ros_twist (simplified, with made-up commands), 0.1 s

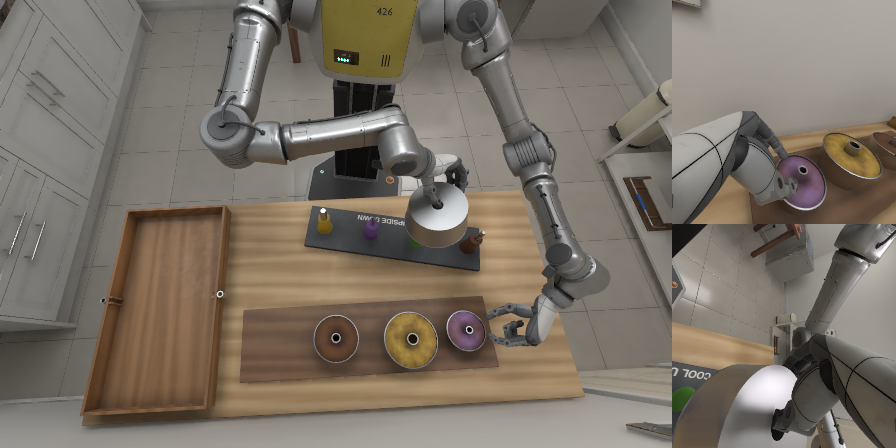R 455 252 246, 37 47 -80, -83 55 -6, 51, tips 13 17 134, 25 86 136, 7 83 136, -11 78 131. L 737 408 120, 7 -70 -71, -99 -10 1, 17, tips 15 -27 134, 17 -74 135, 7 -47 80, -11 -44 71. Base. Camera 852 42 937, -38 -7 -92, -14 99 -1

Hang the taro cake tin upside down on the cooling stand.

right_twist: {linear: {x: -0.001, y: 0.003, z: -0.021}, angular: {x: -0.30, y: 0.12, z: 0.00}}
right_gripper: {position: 0.036}
right_thumb: {thumb_x: 0.000, thumb_y: 0.000, thumb_z: 0.000}
right_index: {index_x: 0.000, index_y: 0.000, index_z: 0.000}
right_middle: {middle_x: 0.000, middle_y: 0.000, middle_z: 0.000}
right_ring: {ring_x: 0.000, ring_y: 0.000, ring_z: 0.000}
left_twist: {linear: {x: 0.011, y: -0.025, z: -0.019}, angular: {x: 0.00, y: 0.00, z: 0.00}}
left_gripper: {position: 0.018}
left_thumb: {thumb_x: 0.002, thumb_y: -0.030, thumb_z: 0.000}
left_index: {index_x: 0.000, index_y: 0.012, index_z: -0.002}
left_middle: {middle_x: 0.000, middle_y: 0.000, middle_z: 0.000}
left_ring: {ring_x: 0.000, ring_y: 0.000, ring_z: 0.000}
cmd_vel: {linear: {x: 0.000, y: 0.000}, angular: {z: 0.00}}
